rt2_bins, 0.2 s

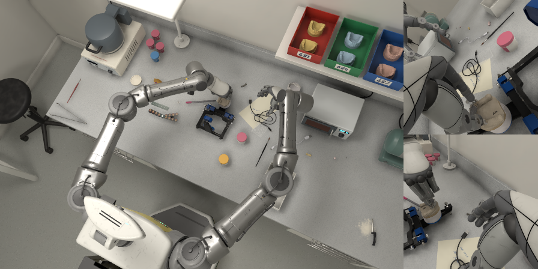R 800 -212 169, -32 34 -88, 78 62 -4, 82, tips 11 2 134, 25 100 136, 7 100 135, -11 100 132. L 783 -11 119, 19 -1 -98, 2 100 0, 13, tips 15 -29 134, 16 -71 136, 7 -47 80, -11 -43 71. Base. Camera 210 -364 1599, 23 23 -95, 43 -90 -12

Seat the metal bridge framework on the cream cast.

0 128 128 128 128 128 128 53 128 128 128 128 128 128 128 128 128 128 128 128 129 128 124 128 128 128 225 128 128 128 128 128 128 128 128 128 128 128 128 128 128 128
